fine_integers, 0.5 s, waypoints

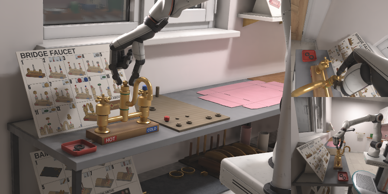R 540 349 192, 0 1 -100, 46 89 0, 8, tips 21 45 177, 23 86 178, 10 64 99, -14 59 88, -31 58 80. Base. Camera -927 921 559, 88 -39 -26, -39 -92 4
54023,34890,19167,-7355,-30475,-99,838,2099,4518,17697,2281,8604,17782,966,6368,9908,-1383,5932,8801,-3069,5757,7991,0,0,0

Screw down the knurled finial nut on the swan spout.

54039,34904,19191,-7382,-30390,-101,0,751,5580,17619,3695,7659,17656,966,6365,9769,-1389,5926,8751,-3034,5760,8007,-20,2,0
